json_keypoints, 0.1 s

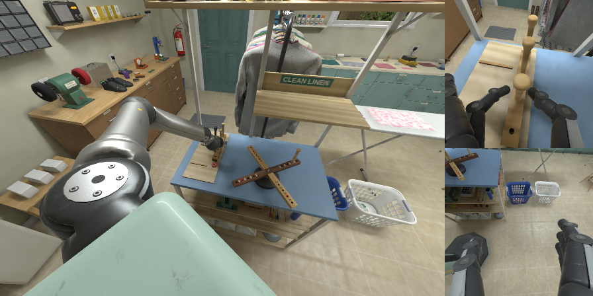R 308 -573 1181, 63 27 -73, 49 -86 11, 126, tips 0 -75 145, 23 74 147, 0 74 147, -23 74 147. L 617 550 942, 60 43 -67, 58 -81 0, 30, tips 0 25 145, 23 -102 129, 0 -23 147, -23 -101 131. Base. Head 42 46. Camera 112 54 1614, 52 47 -72, 67 -74 0
{"right": {"points": [233.0, -605.1, 1269.0, 272.1, -510.2, 1173.1, 344.2, -636.3, 1189.1], "thumb": [0.0, -75.3, 145.1], "index": [23.0, 73.6, 146.7], "middle": [0.0, 73.6, 146.7], "ring": [-23.0, 73.6, 146.7]}, "left": {"points": [544.8, 497.7, 1022.3, 631.4, 529.3, 941.5, 602.4, 569.8, 941.7], "thumb": [0.0, 24.7, 144.6], "index": [23.0, -102.3, 129.4], "middle": [0.0, -22.8, 146.6], "ring": [-23.0, -100.6, 131.1]}, "base": [0.0, 0.0, 0.000], "head": [0.733, 0.799]}

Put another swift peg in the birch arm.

{"right": {"points": [232.7, -605.1, 1269.1, 271.9, -510.2, 1173.2, 344.0, -636.2, 1189.2]}, "left": {"points": [544.6, 497.7, 1022.4, 628.7, 532.9, 941.6, 604.7, 566.4, 941.8], "thumb": [0.0, 20.7, 144.6], "index": [23.0, -102.9, 129.5], "middle": [0.0, -18.1, 146.6], "ring": [-23.0, -103.1, 129.4]}, "head": [0.732, 0.800]}
